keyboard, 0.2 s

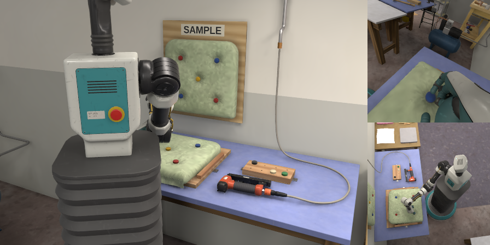R -204 662 1587, -3 94 -35, -94 9 33, 25, tips 17 21 107, 15 79 112, 6 43 74, -10 40 66, -21 39 60. Base. Camera 749, 0 32 95, 100 1 0

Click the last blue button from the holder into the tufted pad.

> d17 r30 s21 e5 x2 index 1 -3 -3
